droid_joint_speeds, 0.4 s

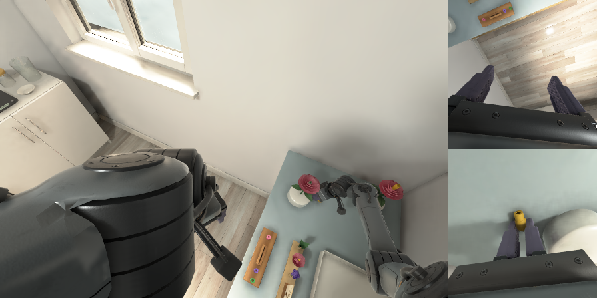R joints -9 23 43 61 -48 -50 11, 269 -615 815, 17 -3 -98, 17 99 0, 16. L joints 152 3 -117 119 -37 44 -148, 318 -34 1364, 0 0 -100, 0 100 0, 94. Torso joints 715. Base. Camera 220 -38 1756, 47 -30 -83, -53 -85 0

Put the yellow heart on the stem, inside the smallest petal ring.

[-0.02, 0.02, 0.08, 0.04, -0.12, -0.04, 0.05, 0.91, 0.00, 0.00, 0.00, 0.00, 0.00, 0.00, 0.00, 0.00, 0.000, 0.000, 0.000, 0.000]
